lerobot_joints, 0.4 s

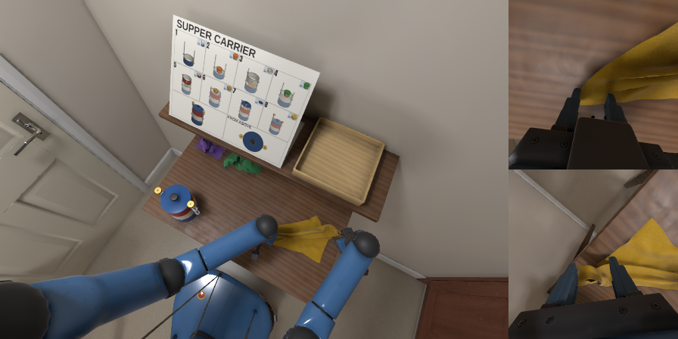R joints 11 15 80 2 -84 -61, 569 -305 86, 21 0 -98, -75 65 -16, 50. L joints -34 15 70 0 -85 29, 446 -26 18, 0 1 -100, -8 -100 -1, 41. Torso joints 786. Base. Camera 293 -51 1037, 36 17 -92, 47 -88 2
{"right_j1.pos": 11.4, "right_j2.pos": 15.2, "right_j3.pos": 80.5, "right_j4.pos": 2.3, "right_j5.pos": -83.8, "right_j6.pos": -61.2, "right_grip.pos": 53, "left_j1.pos": -33.6, "left_j2.pos": 14.7, "left_j3.pos": 69.9, "left_j4.pos": -0.4, "left_j5.pos": -85.1, "left_j6.pos": 28.8, "left_grip.pos": 44, "t1.pos": 786.3, "forward.pos": 0.0, "left.pos": 0.0, "turn_left.pos": 0.0}

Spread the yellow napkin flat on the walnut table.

{"right_j1.pos": 11.4, "right_j2.pos": 15.2, "right_j3.pos": 80.5, "right_j4.pos": 2.3, "right_j5.pos": -83.8, "right_j6.pos": -61.2, "right_grip.pos": 53, "left_j1.pos": -33.6, "left_j2.pos": 14.7, "left_j3.pos": 69.3, "left_j4.pos": -0.4, "left_j5.pos": -84.5, "left_j6.pos": 28.9, "left_grip.pos": 44, "t1.pos": 786.3, "forward.pos": 0.0, "left.pos": -0.1, "turn_left.pos": 0.0}
